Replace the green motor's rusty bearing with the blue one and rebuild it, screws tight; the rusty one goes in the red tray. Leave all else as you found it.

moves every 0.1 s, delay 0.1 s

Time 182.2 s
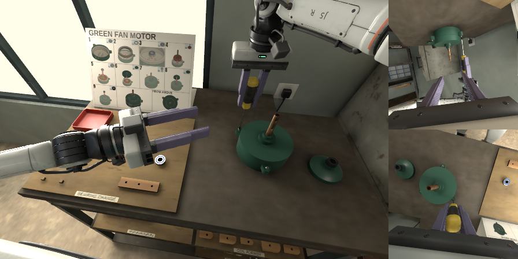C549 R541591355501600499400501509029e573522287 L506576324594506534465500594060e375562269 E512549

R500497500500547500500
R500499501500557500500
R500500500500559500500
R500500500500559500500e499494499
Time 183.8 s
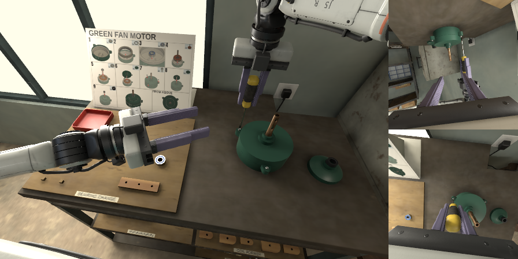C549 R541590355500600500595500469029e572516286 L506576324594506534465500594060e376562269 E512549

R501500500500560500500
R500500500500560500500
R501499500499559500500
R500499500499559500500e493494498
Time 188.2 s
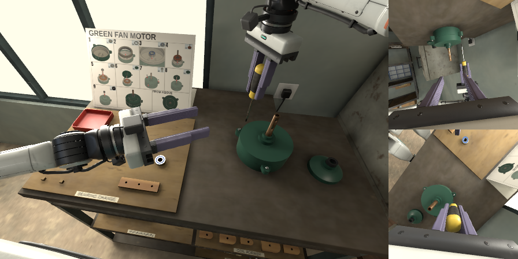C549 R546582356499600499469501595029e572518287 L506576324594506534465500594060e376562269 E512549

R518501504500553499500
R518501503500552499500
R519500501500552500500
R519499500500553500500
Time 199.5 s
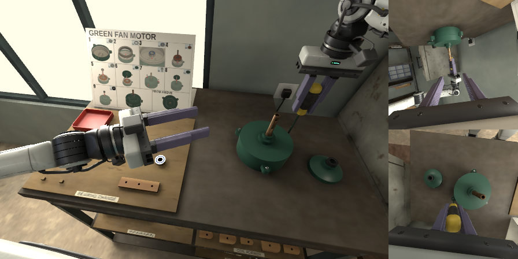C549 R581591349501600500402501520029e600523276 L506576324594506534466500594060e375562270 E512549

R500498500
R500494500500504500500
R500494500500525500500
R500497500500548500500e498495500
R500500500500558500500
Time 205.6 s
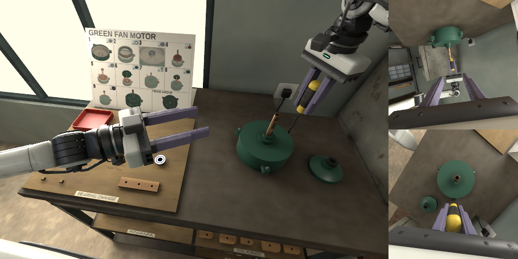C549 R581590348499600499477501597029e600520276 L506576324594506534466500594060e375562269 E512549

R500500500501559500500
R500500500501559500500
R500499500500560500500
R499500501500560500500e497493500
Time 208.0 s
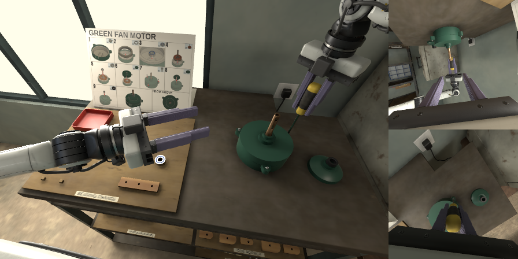C549 R581591349500600501567500426029e598515276 L506576324594506534466500594060e375562270 E512549

R500502500500441501500
R501502500500441501500
R500502500500440500500
R500502500500440500500
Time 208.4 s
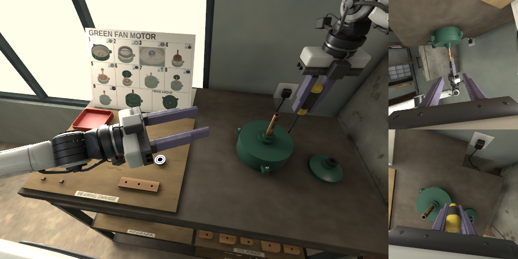C549 R581591349500600500600500506029e599518276 L506576324594506534466500594060e375562270 E512549

R500502500500441500500e500501501
R500502501500441501500
R500502501500441500500
R499502500500440500500
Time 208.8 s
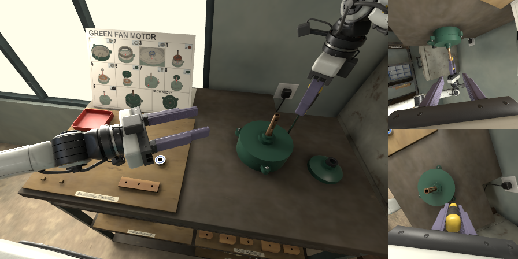C549 R581591349500600500558500582029e600519276 L506576324594506534465500594060e375562270 E512549

R500502500500440500500
R500502500500441501500
R500502500499441501500
R500502500499440500500
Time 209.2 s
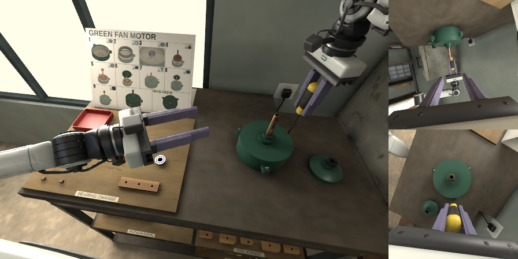C549 R581591349500600500473500596029e600521276 L506576324594506534465500594060e375562270 E512549

R499502500500440500500
R500502500500441500500
R500502500500445500500e500500501
R500502500500465500500
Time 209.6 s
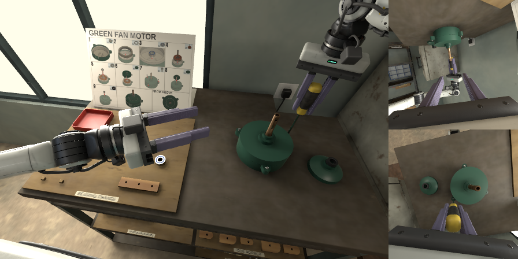C549 R581591349501600500408501540029e600523277 L506576324594506534466500594060e375562270 E512549

R500502500500487500500
hold
hold
R500498500
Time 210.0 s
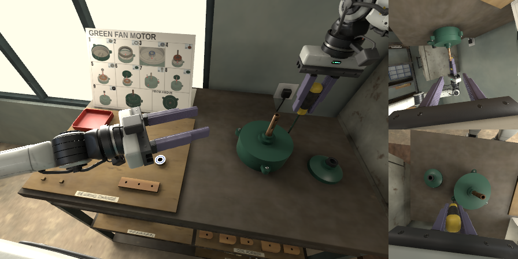C549 R581591349501600500402501519029e600522276 L506576324594506534465500594060e376562270 E512549

R500494500500505500500
R500494500500525500500
R499497500500547500500
R499500500500558500500
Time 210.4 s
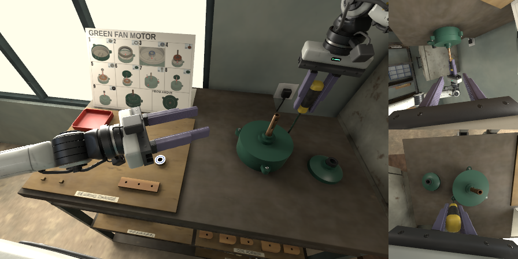C549 R581590349501600500410501544029e600522276 L506576324594506534466500594060e375562270 E512549

R500500500500559500500
R500500500500559501500
R500499500500559501500
R500499500500560500500e499493499
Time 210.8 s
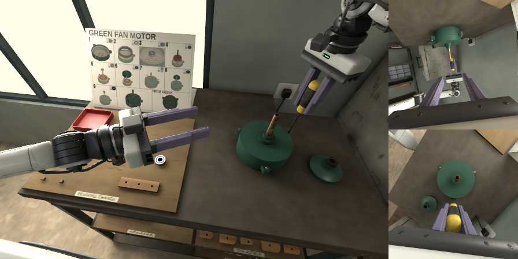C549 R581590348500600499477501597029e600521276 L506576324594506534466500594060e375562269 E512549

R500500500500560500500
R499500500501559500500
R500500500501559500500
R500499500500559500500
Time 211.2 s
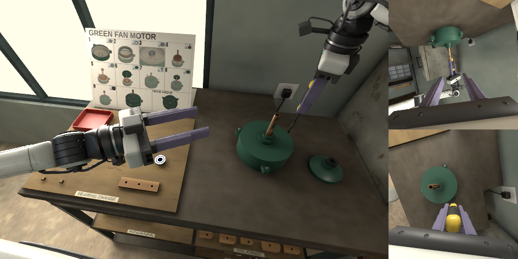C549 R580590349499600500562500579029e600519276 L506576324594506534466500594060e375562269 E512549

R500499500500560500500
R500500501500560500500
R500500500500559500500e497493500
R500500500500559500500
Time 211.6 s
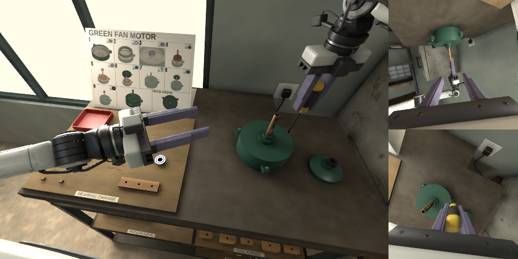C549 R581590349500600501599501490029e599517276 L506576324594506534465500594060e375562269 E512549

R500499500500559500500
R500500500500559500500
R501500500500560500500
R500500500500560500500
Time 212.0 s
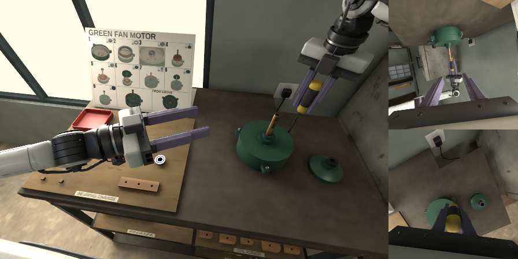C549 R581589349500600501564501423029e599515275 L506576324594506534466500594060e375562270 E512549

R500499500500559500500
R500499500500559500500
R500500500500555500500e495493501
R500504500500535500500
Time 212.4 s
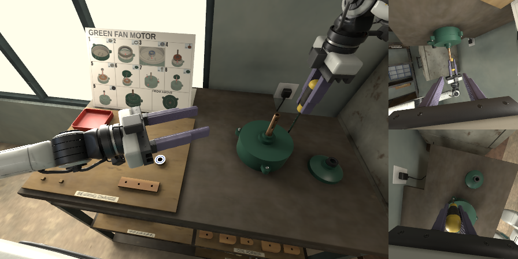C549 R581589349501600501480501402029e598513276 L506576324594506534465500594060e375562269 E512549

R500506500500509500500
R500506499500477500500
R500502500500453500500
R500502500500442500500
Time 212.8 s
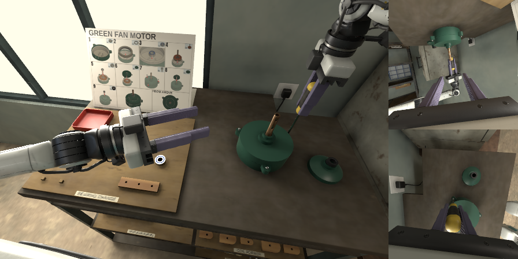C549 R581591349501600501484501401029e597513276 L506576324594506534465500594060e375562270 E512549

R500502500500440500500
R500502500500440500500
R500502501500440500500
R500502501500440500500
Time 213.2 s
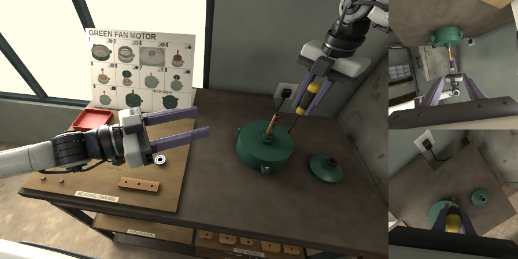C549 R581591349501600500567500426029e598516276 L506576324594506534466500594060e375562270 E512549

R501502500500441501500e503503499
R501502500500441501500
R500502500500440500500
R500502500500440500500
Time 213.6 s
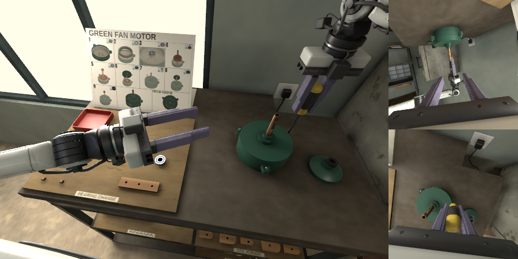C549 R581591349500600500600500506029e599517276 L506576324594506534465500594060e375562270 E512549

R500502500500440501500
R500502500500440501500
R500502500500440500500
R500502500500440500500
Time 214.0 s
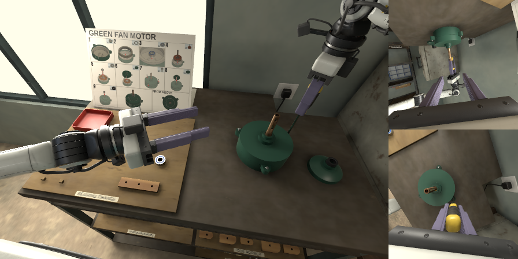C549 R581591349500600500558500582029e600520276 L506576324594506534465500594060e375562270 E512549

R500502500500441500500
R500502500499441500500e499502500
R500502500499440500500
R500502500499440500500
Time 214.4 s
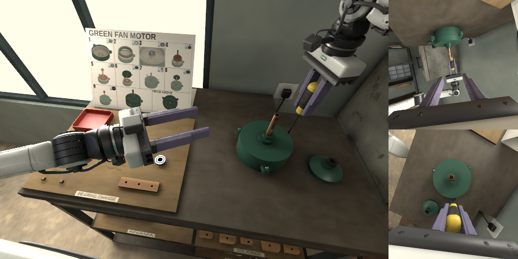C549 R581591349500600499473501596029e600521276 L506576324594506534466500594060e375562270 E512549

R500502500500440500500
R500502500500440500500
R500502500499444500500
R500502500499465500500
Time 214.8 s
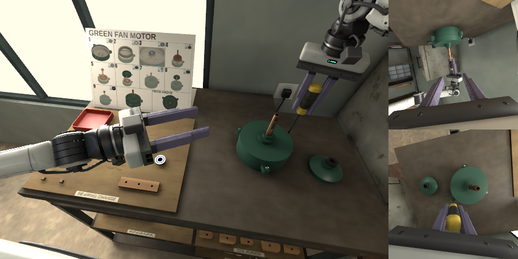C549 R581591349501600500408501540029e600522276 L506576324594506534466500594060e375562270 E512549

hold
R500502499500498500500
hold
hold
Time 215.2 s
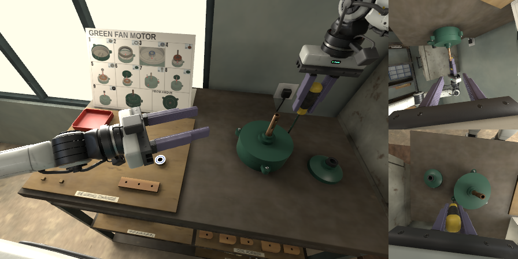C549 R581591349501600500402501520029e600523277 L506576324594506534465500594060e376562270 E512549

R500498500
R500494500500504500500
R500494500500525500500e498493500
R500497499500547500500e498493500
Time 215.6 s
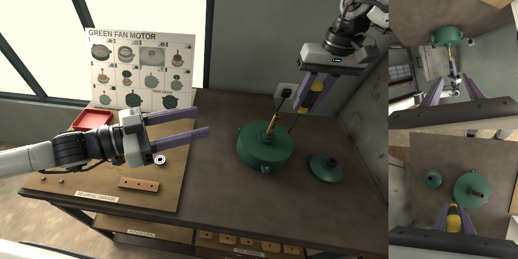C549 R581590348501600500404501527029e600523276 L506576324594506534465500594060e375562269 E512549

R500499500500557500500
R500500500500559500500
R499499500500560500500
R499500500501559500500
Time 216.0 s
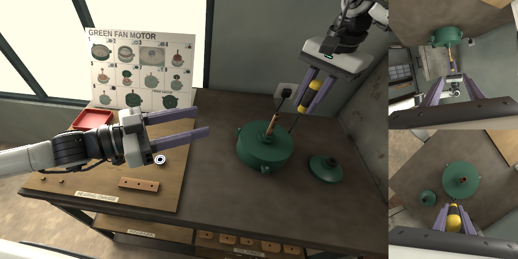C549 R581589348500600499456501590029e599520276 L506576324594506534466500594060e375562269 E512549

R500500500501559500500
R501500500500559500500
R500499500500559500500e499494499
R499500500500560500500
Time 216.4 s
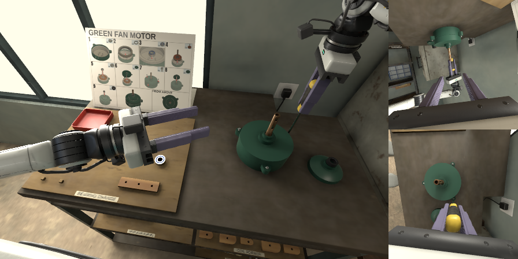C549 R581589348500600499543501590029e599520276 L506576324594506534466500594060e375562270 E512549

R499500500500560500500
R500500501500559500500
R500499501501559500500
R500499500501559500500
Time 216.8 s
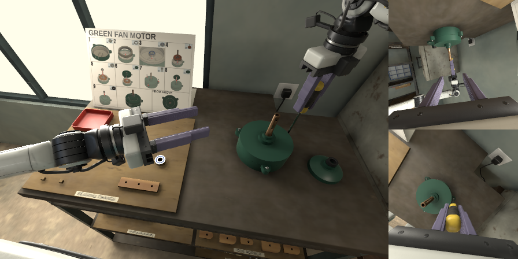C549 R580589349499600500597501523029e599518276 L506576324594506534465500594060e375562269 E512549

R501500500500560500500e499493498
R500500500500560500500
R500499500500559500500
R500500500500559500500
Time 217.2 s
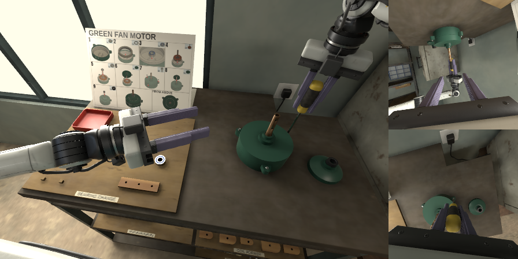C549 R581589349500600501579501439029e599516275 L506576324594506534465500594060e375562269 E512549

R500500500500559500500
R500500500500559500500
R500499500500560500500e495492500
R500500500500556500500
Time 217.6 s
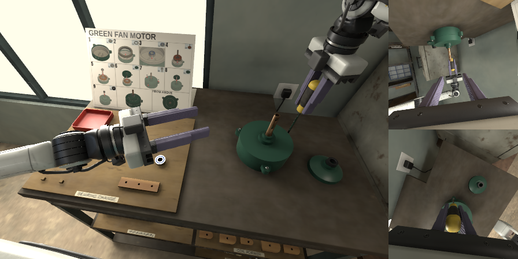C549 R581590349500600501502501400029e598514275 L506576324594506534465500594060e375562269 E512549

R500503500500535500500
R500507500500508500500
R500506499500477500500
R500503500500453500500
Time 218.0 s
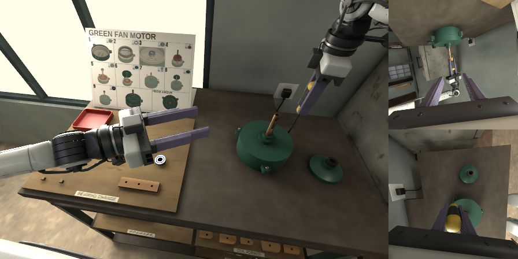C549 R581591349501600501467501406029e597512276 L506576324594506534466500594060e375562270 E512549

R500502501500442500500
R500502501500440500500
R500502500500440501500
R500502500500440501500
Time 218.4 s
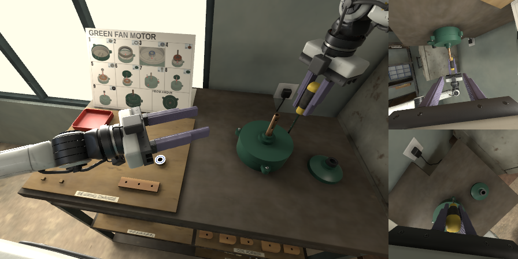C549 R581591349500600500549500413029e598515276 L506576324594506534465500594060e375562270 E512549

R500502500500440501500
R500502500500440501500e502503499
R500502500500440501500
R500502500500440500500
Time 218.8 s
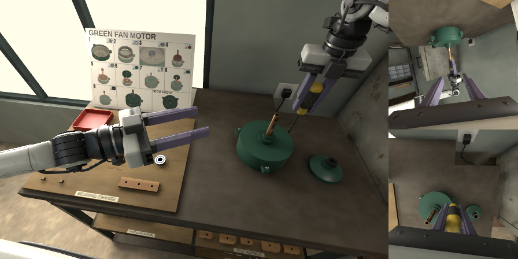C549 R581591349499600500599501483029e599517276 L506576324594506534465500594060e375562270 E512549

R500502500500440500500
R500502500500440501500
R500502500500440501500
R500502500500440500500
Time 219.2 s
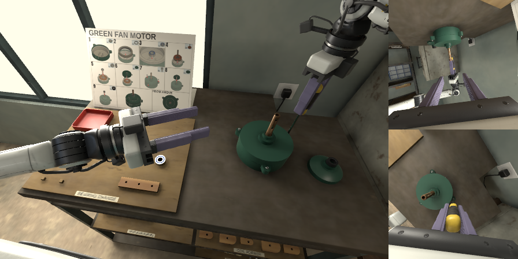C549 R581591349500600500575500566029e600519276 L506576324594506534465500594060e375562270 E512549

R500501500500440500500
R500501500499440500500
R500501500499440500500e499501500
R500501500499440500500
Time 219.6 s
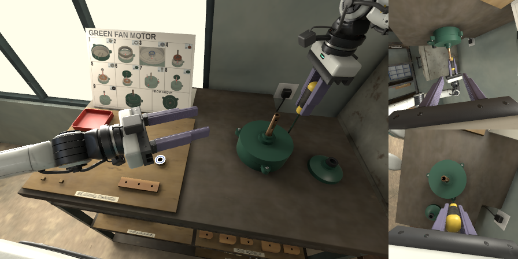C549 R581591349500600499495501600029e600521276 L506576324594506534466500594060e375562270 E512549

R500501500500440500500
R500501500500441500500
R500501500499441500500
R500501500499445500500
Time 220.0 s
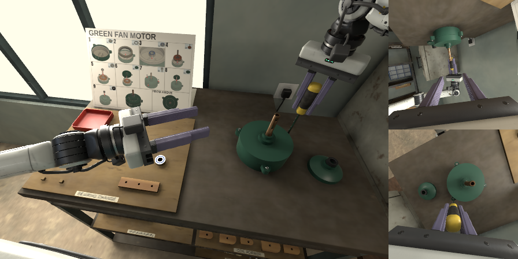C549 R581591349501600500419501558029e600522276 L506576324594506534466500594060e375562270 E512549

R500501500500465500500
hold
hold
hold
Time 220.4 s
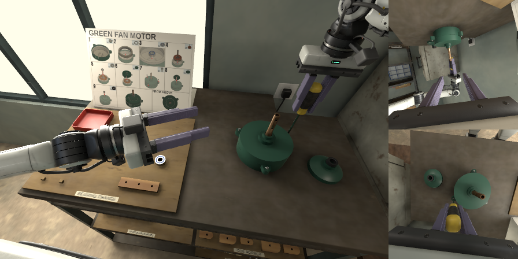C549 R581591349501600500402501520029e600523276 L506576324594506534466500594060e375562270 E512549

R501496500
R500491500500501500500
R500488500500509500500
R500488500500520500500
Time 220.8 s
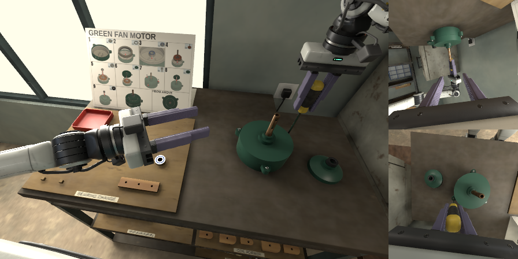C549 R581589348501600500403501522029e600522276 L506576324594506534466500594060e375562269 E512549

R500487499500534500500e498490499
R499485496500546500500e500487497
R497488490500552500500
R497493484500553500500
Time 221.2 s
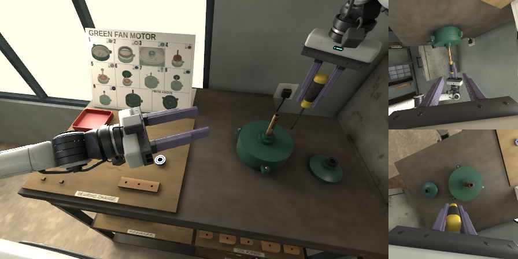C549 R580583347501600499430501571029e600518276 L506576324594506534465500594060e375562269 E512549

R497497481500554501500
R495499480500554501500
R493500480500554500500e512491487
R491500480500554500500e510489487
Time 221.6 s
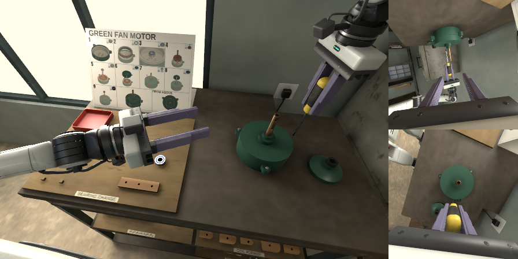C549 R578582339500600500503500600029e606515270 L506576324594506534466500594060e375562269 E512549

R490499480500555501500
R489499481500555501500
R488500482499554501500
R487500483499554500500
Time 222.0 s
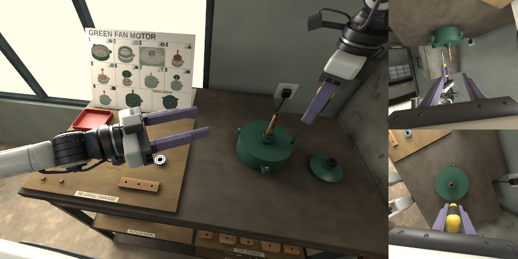C549 R574582331499600500575500566029e610511265 L506576324594506534466500594060e375562270 E512549

R485500484500554500500e500487494
R484499485500554500500e499486494
R484499486500554500500e497487496
R483500486500555500500e495487497
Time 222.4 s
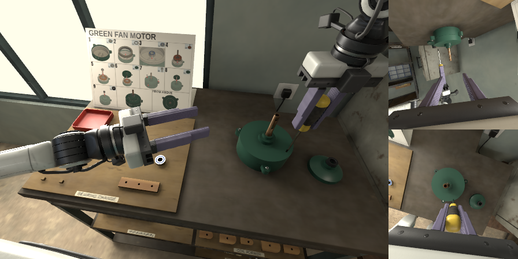C549 R567582324499600500600501492029e611506262 L506576324594506534466500594060e375562270 E512549

R482500488500555500500e493487499
R481500490500554501500e491487501
R482501492500554500500e489486502
R485504493500554500500e488487502
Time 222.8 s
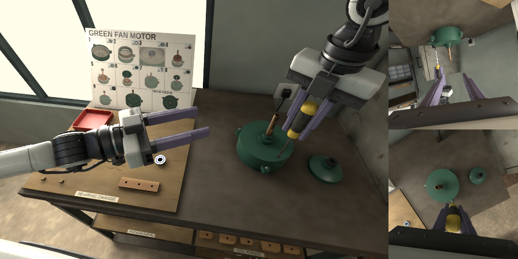C549 R560582319500600501562501422029e608501262 L506576324594506534466500594060e375562269 E512549

R490510496500554500500e489490502
R495514498500551501500e491494503
R498514499500540501500
R499509499500527500500
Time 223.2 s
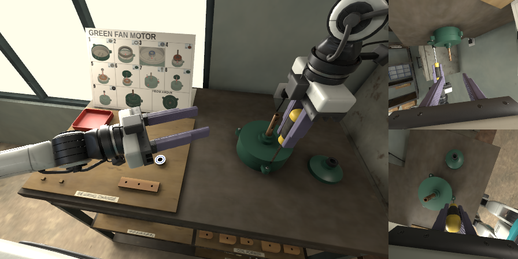C549 R556587317500600501490501401029e603496263 L506576324594506534466500594060e375562269 E512549

R500504500500513500500
R500501500500504500500
hold
hold
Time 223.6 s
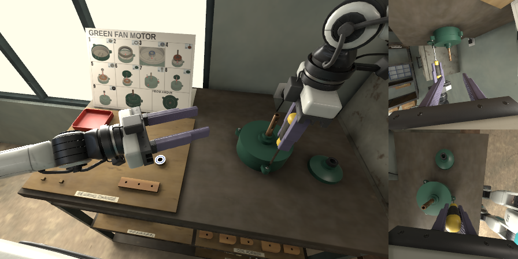C549 R556589317500600501472501404029e602496263 L506576324594506534465500594060e375562269 E512549

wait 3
R500503501
R500507501
R500509501
R499508500500496500500
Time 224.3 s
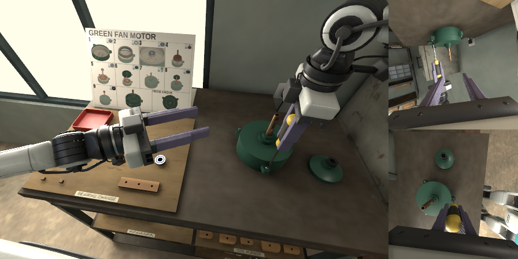C549 R556590317501600501473501404029e602496264 L506576324594506534465500594060e375562269 E512549

R499505500500475500500
R500505500500453501500
R500505500500443501500
R500505500500440501500
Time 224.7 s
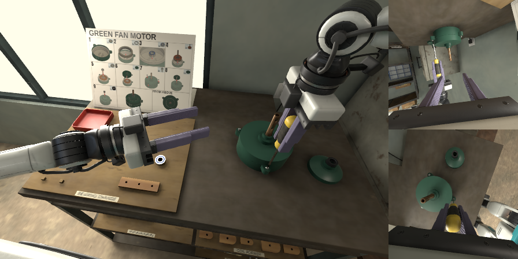C549 R556591318501600501508501400029e603499265 L506576324594506534465500594060e376562270 E512549

R500505500500440501500e507512501
R500505500500440501500
R500505500500440500500
R500505500500440500500
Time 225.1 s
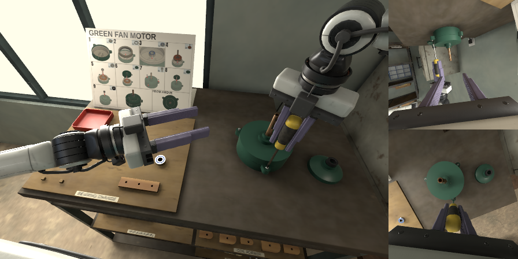C549 R555591318499600501582501443029e606504265 L506576324594506534465500594060e376562270 E512549

R501505500500440500500
R501505500500440501500e505511501
R501505500500440500500e504509501
R501505500500440500500e503509501
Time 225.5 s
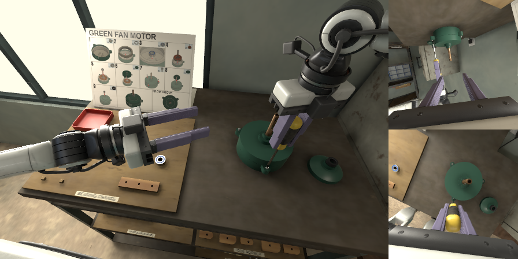C549 R555591318499600500596501529029e608509266 L506576324594506534466500594060e376562270 E512549

R501505500500440500500e503510501
R502505500500440500500e504511501
R502505500501440500500e503509501
R501505501501440500500e502507501
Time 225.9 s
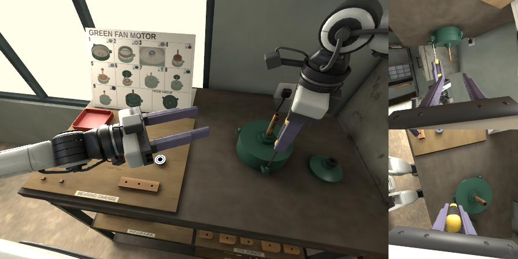C549 R555591317500600499538501593029e609512267 L506576324594506534466500594060e376562270 E512549

R500503500500440500500e502507501
R500502500500440500500
R501502500500440500500
R501502500500440500500
